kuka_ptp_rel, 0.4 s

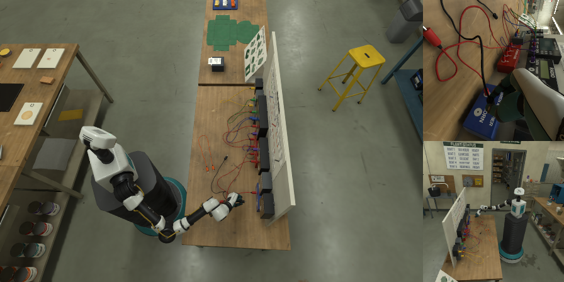R joints 18 47 96 62 -56 -79, 575 -462 118, 63 -36 -68, 45 89 -6, 2, tips 14 35 124, 16 60 126, 6 45 62, -10 43 56, -22 42 51. Torso joints 324. Base. Camera 326 -703 1562, 17 44 -88, 89 -45 -5

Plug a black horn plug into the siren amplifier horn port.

PTP_REL {A1 0.51, A2 -2.25, A3 -3.87, A4 0.92, A5 3.70, A6 -3.32}
GRIP(0.0)
